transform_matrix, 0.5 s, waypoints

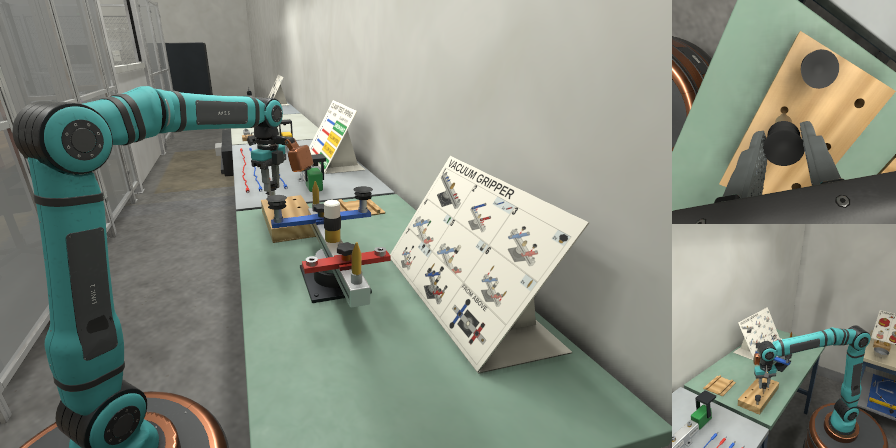R 656 234 121, 0 0 -100, 94 35 0, 32. Camera 89 -813 513, 56 72 -41, 78 -62 -2
matrix: -0.348 0.937 0.001 0.656 0.937 0.348 -0.002 0.234 -0.002 0.000 -1.000 0.121; gripper: 0.032

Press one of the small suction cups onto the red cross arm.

matrix: -0.505 0.863 0.002 0.611 0.863 0.505 0.003 0.121 0.001 0.003 -1.000 0.242; gripper: 0.000
